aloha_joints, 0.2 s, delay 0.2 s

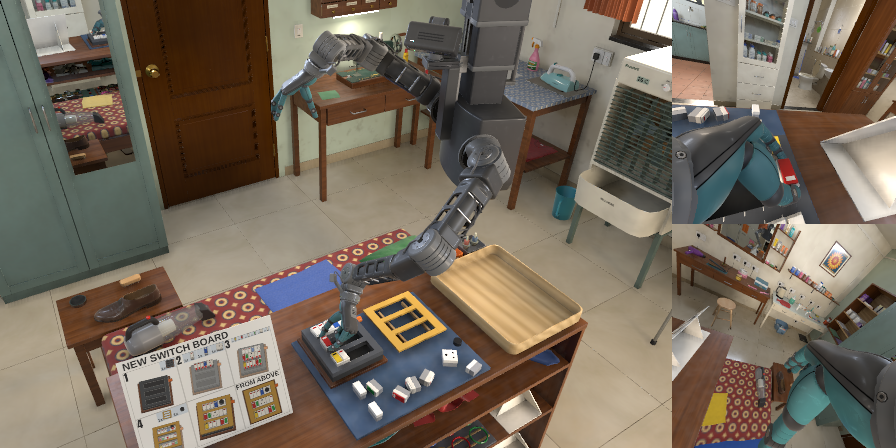R joints 123 8 -90 68 -93 88 -120, 586 39 688, 0 0 -100, 100 0 0, 96, tips 15 -12 123, 21 106 124, 4 106 125, -13 107 122. L joints 60 46 -110 87 -157 86 22, 530 408 94, 68 22 -70, 38 -92 8, 25, tips 16 -18 124, 15 -72 125, 6 -45 63, -10 -43 56. Torso joints 540. Base. Camera 647 1582 1380, -10 -81 -58, -99 12 0
[1.055, 0.794, -1.913, 1.517, -2.746, 1.493, 0.389, 0.26, 0.016, -0.018, 0.124, 0.015, -0.072, 0.125, 0.006, -0.045, 0.063, -0.010, -0.043, 0.056, 2.149, 0.146, -1.567, 1.191, -1.631, 1.540, -2.096, 1.00, 0.015, -0.012, 0.123, 0.021, 0.106, 0.124, 0.004, 0.106, 0.125, -0.013, 0.107, 0.122, 0.540, 0.000, 0.000, 0.000]

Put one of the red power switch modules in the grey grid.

[1.071, 0.719, -1.972, 1.444, -2.713, 1.540, 0.373, 0.10, 0.016, -0.039, 0.120, 0.018, -0.053, 0.121, 0.006, -0.045, 0.063, -0.010, -0.043, 0.056, 2.149, 0.145, -1.566, 1.190, -1.630, 1.540, -2.096, 1.00, 0.015, -0.012, 0.123, 0.021, 0.106, 0.124, 0.004, 0.106, 0.125, -0.013, 0.107, 0.122, 0.540, 0.000, 0.000, 0.001]
